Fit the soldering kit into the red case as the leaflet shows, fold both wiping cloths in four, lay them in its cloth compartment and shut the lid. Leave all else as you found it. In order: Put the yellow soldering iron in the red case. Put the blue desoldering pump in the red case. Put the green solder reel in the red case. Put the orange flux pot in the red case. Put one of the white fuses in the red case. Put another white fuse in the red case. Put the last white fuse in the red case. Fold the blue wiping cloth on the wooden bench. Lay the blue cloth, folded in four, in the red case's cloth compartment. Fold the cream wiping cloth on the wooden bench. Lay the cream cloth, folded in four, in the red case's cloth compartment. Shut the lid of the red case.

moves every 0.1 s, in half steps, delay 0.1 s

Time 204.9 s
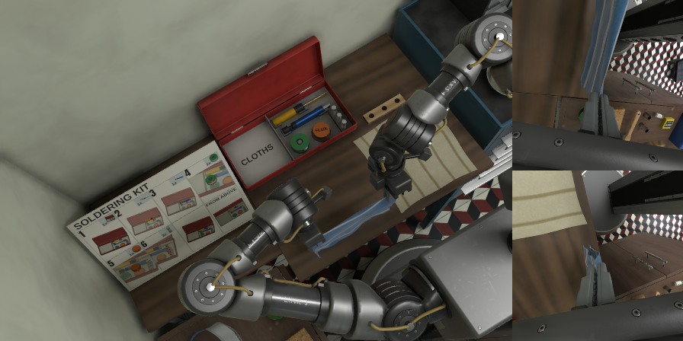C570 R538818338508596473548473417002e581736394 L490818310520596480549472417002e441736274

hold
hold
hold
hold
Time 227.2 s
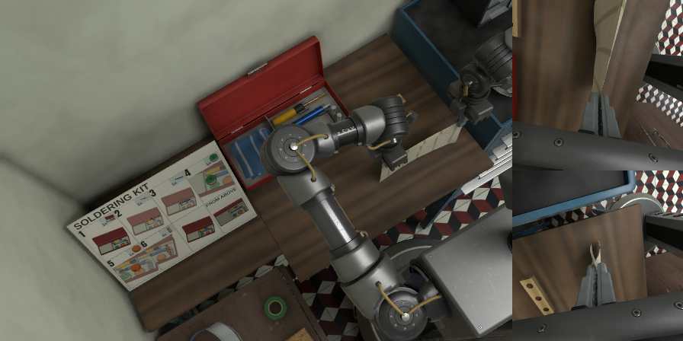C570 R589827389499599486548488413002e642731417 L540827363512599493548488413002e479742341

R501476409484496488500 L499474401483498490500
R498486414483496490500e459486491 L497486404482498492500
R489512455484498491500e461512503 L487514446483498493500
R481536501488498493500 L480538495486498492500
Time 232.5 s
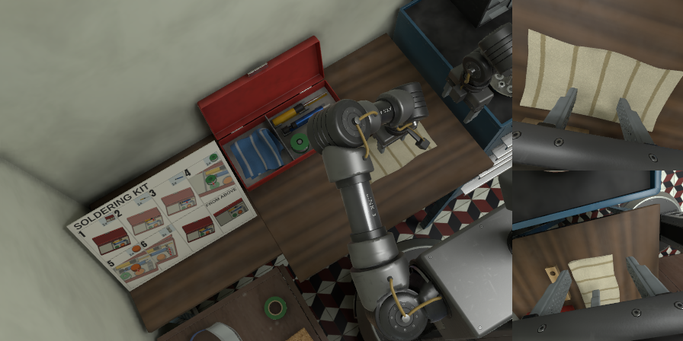C570 R587822399494600497550500413080e646728415 L546851385500600500415500448058e505745354

L499536502
L500528500
L501522498502500501488
hold
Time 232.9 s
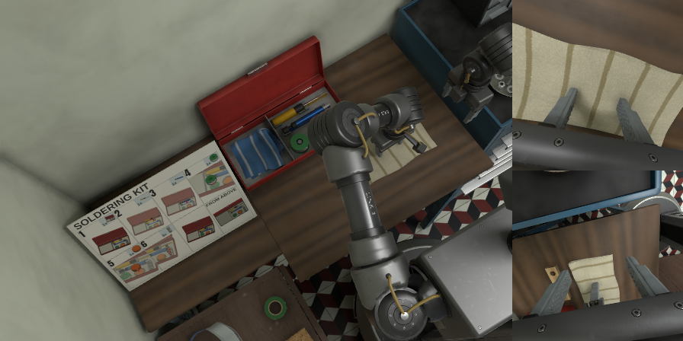C570 R587822399494600497550500413080e646728415 L545857386500600500415500447058e506750356

L500502500500500500490
L500504500500500500490
L500504500500500500490
L500504500500500500490
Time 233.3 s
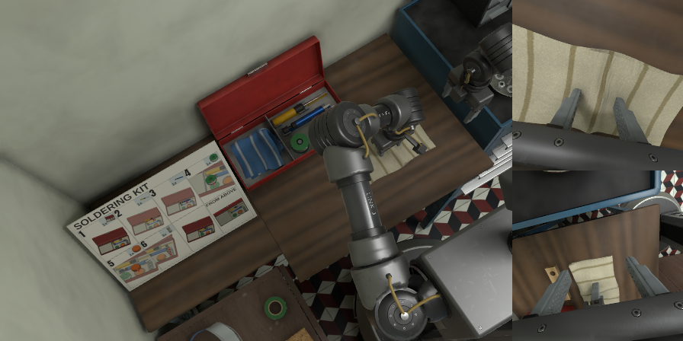C570 R587822399493600497550500413080e646728415 L546857386500600500415500447045e506750356

L500504500500500500490
L498504499500500500490
L498504499500500500490
hold
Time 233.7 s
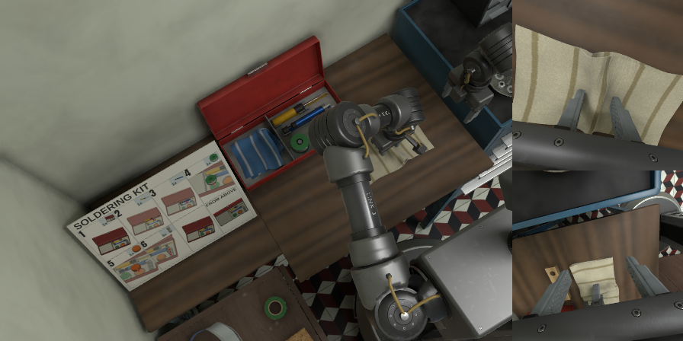C570 R587822399494600497550500413080e646728415 L545857385500600500415500447029e506750356

L500504500500500500490
L500504500500500500490
L500504500500500500490
L500504500500500500490
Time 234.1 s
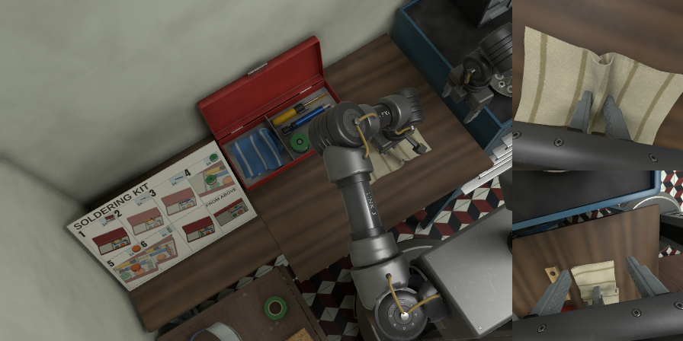C570 R587822399494600497550500413080e646728415 L545857386500600500415500447019e506750356

L500504500500500500490
L500504500500500500490
L500504500498500499491
L500504500498500499494
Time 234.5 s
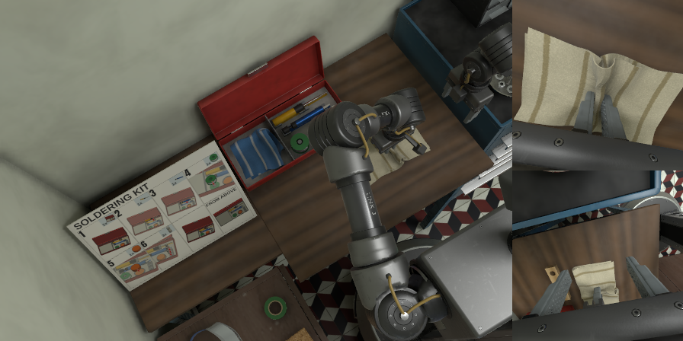C570 R587822399494600497550500413080e646728415 L545857385500600500415500447011e506750356

L500504500500500500494
L500504500500500500495
L500504500500500500495
L500504500500500500495
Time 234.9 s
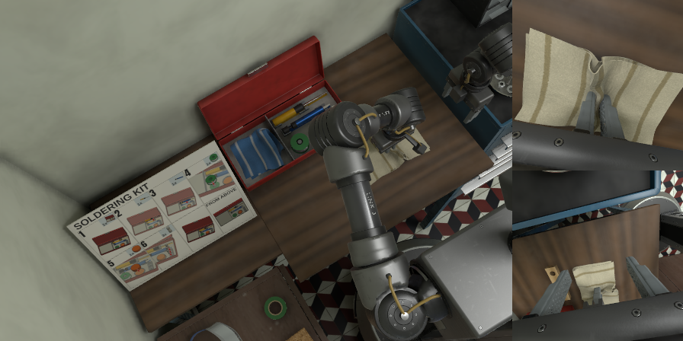C570 R587822399493600497550500413080e646728415 L546857386500600500415500447008e506750356

hold
hold
L498494499
L498482499
L498468499
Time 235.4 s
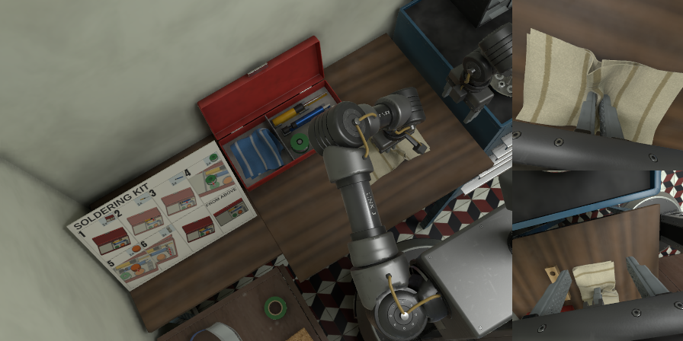C570 R587822399493600497550500413080e646728415 L546856386500600500415500447008e506750356

L498460499
L501464498
L500470500
L500484500
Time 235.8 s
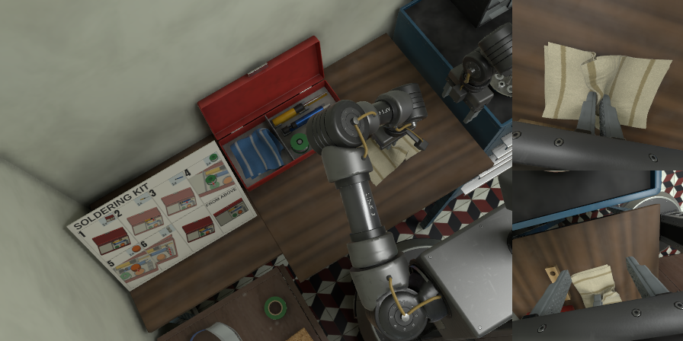C570 R587822399494600497550500413080e646728415 L546849385500600500415500447008e505743354

hold
L500500500
hold
L500498500
L500490500
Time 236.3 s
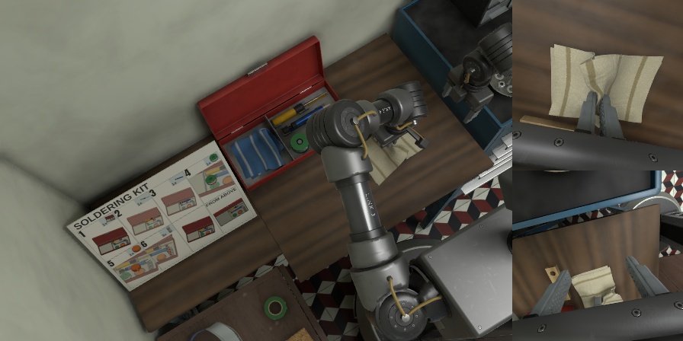C570 R587822399494600497550500413080e646728415 L545847386500600500415500447008e505743353

L500480500
L500464500
L501450498
L501440498
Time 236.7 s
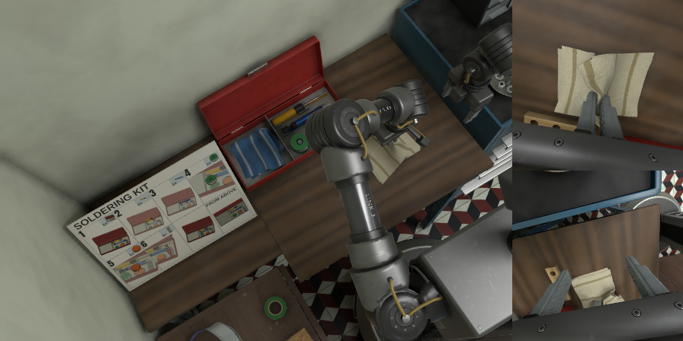C570 R587822399494600497550500413080e646728415 L545841386500600500415500447008e504738352

L499438497
L498438499
L500442500
L500458500
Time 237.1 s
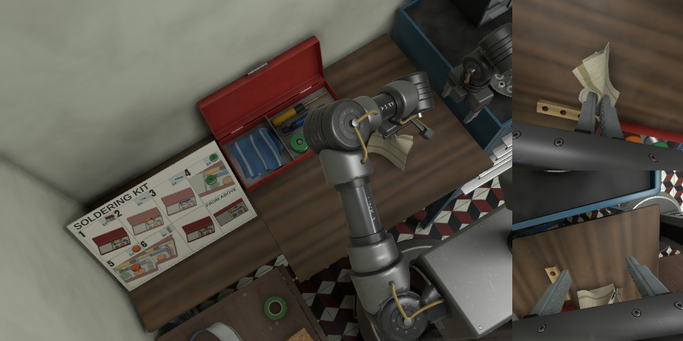C570 R587822399494600497550500413080e646728415 L545830385500600500415500447008e504731348

L500474500
L500488500
L500496500
hold
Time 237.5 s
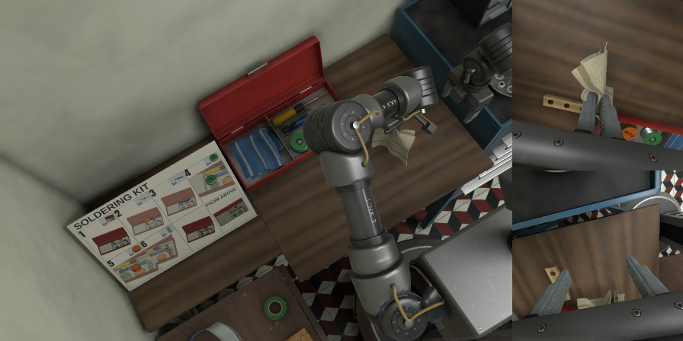C570 R587822399494600497550500413080e646728415 L545823385500600500415500447008e504727346

hold
hold
hold
hold
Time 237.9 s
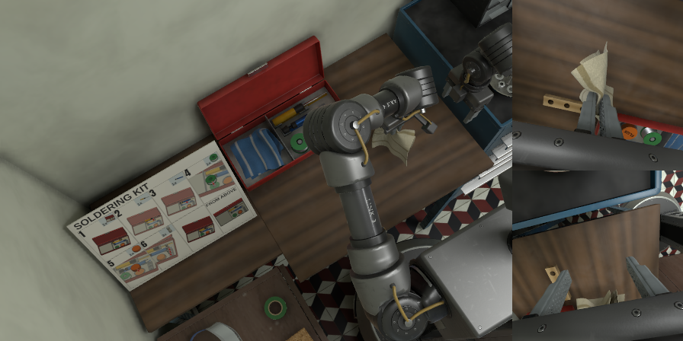C570 R587822399494600497550500413080e646728415 L545823385500600500415500447008e504727346

hold
hold
hold
hold
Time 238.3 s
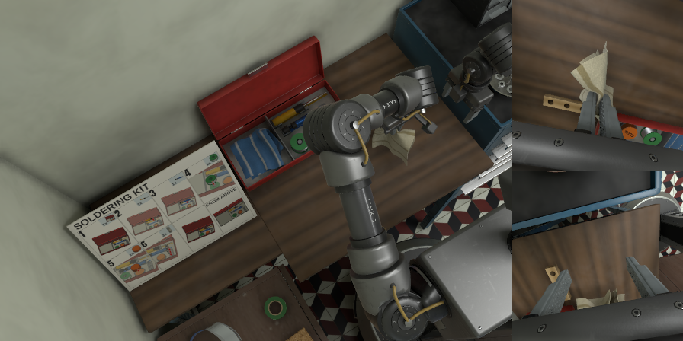C570 R587822399494600497550500413080e646728415 L545823386500600500415500447008e504727346

hold
hold
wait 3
L488500493501506498500
L473500487501516498500
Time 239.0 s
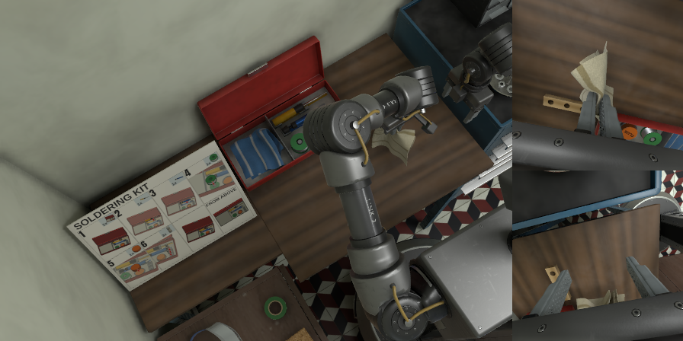C570 R587822399494600497550500413080e646728415 L545823385500600500415500448008e504727346

L448498475500530500500e461482476
L426498465500542500500e446478465
L414498458500552500500
L408500455500558500500
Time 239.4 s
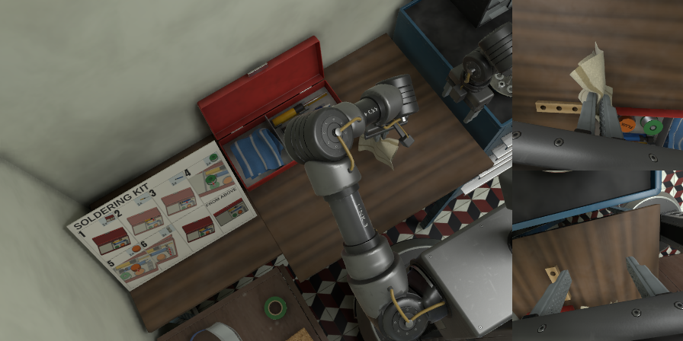C570 R587822399493600497550500413080e646728415 L530823378500600500403500476007e491723339

L405498453500560500500
L405498453500560500500
L405498453499562502500e440484440
L407498454499562502500e438496439
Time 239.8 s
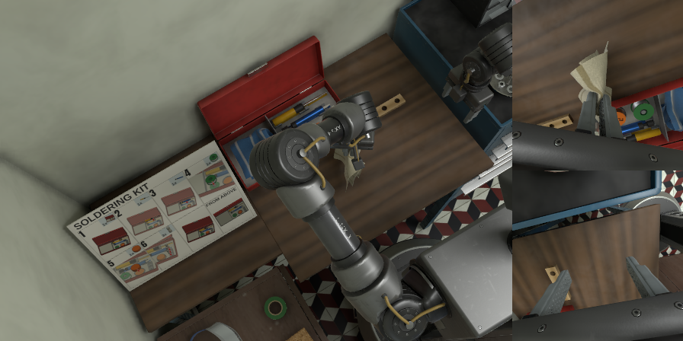C570 R587822399494600497550500413080e646728415 L510823368501600501402500521007e476720326

L407500454500564500500e429510434
L406500456500562500500e426520432
L402498454499562502500e428526429
R500500500 L406500456499560502500e430536428
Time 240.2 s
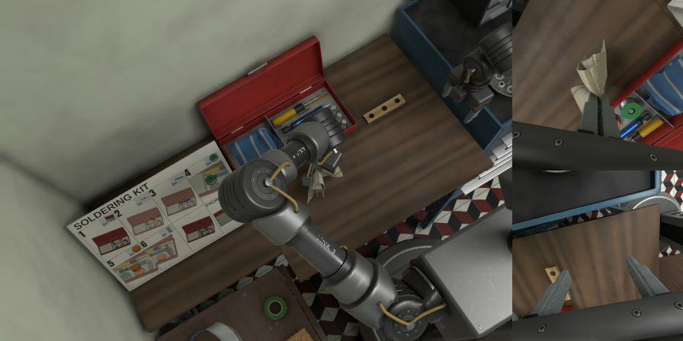C570 R587822399493600497550500413080e646728415 L492823360501600500418500558003e464722315

L408504468500554500500e443534438
L411506486500548500490e455536454
L424512517499532502500e476532486
L439518543499518502500
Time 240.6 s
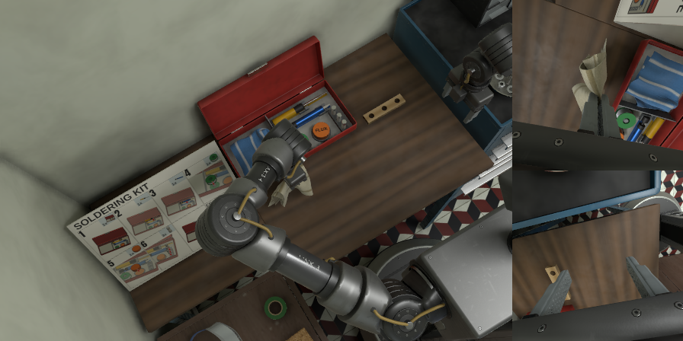C570 R587822399494600497550500413080e646728415 L471824355501600500446500584003e450731302

L453520563
L462520566502502501500
L465524565505502503500
L464528563507502504500e509538542
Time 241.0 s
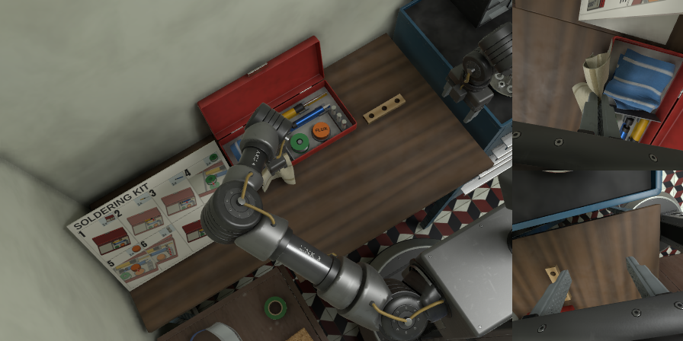C570 R587822399493600497550500413080e646728415 L462828367501600500449501586003e452735309

L464532563507500504500e509544544
L464534563507500504500
L467534562509500505500
L470534557510500506500
